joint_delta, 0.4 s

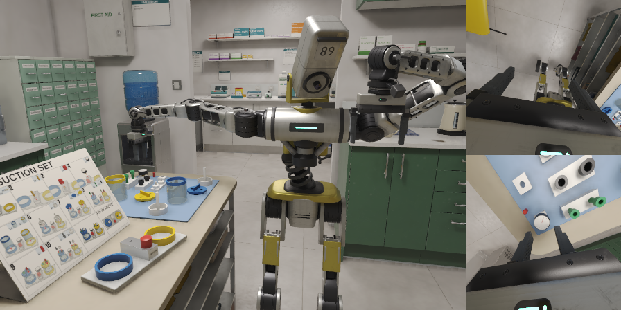R joints 79 126 -96 39 -74 86 -163, -119 -761 121, 0 0 -100, 97 -26 0, 44. L joints 140 44 -108 106 128 -98 59, 360 182 333, 0 0 -100, 0 -100 0, 110. Torso joints 424. Base. Camera 1290 -10 520, -95 -20 -25, -21 98 -1

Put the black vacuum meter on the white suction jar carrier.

R534494464489495482493518 L500499500500500500501500 B500500500
